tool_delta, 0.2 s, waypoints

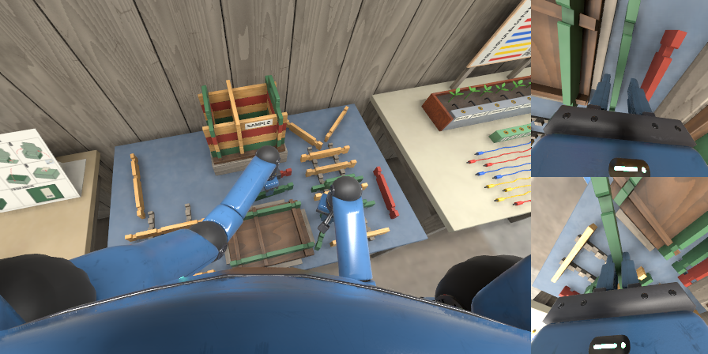R 212 794 264, 1 100 0, -92 1 39, 14. L 8 858 405, 1 100 -1, -33 1 94, 33. Base. Head 0 62. Camera 927, 0 88 47, 100 0 0

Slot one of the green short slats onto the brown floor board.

R516537510499500470487 L500501500500499500500 B500500500 E499500
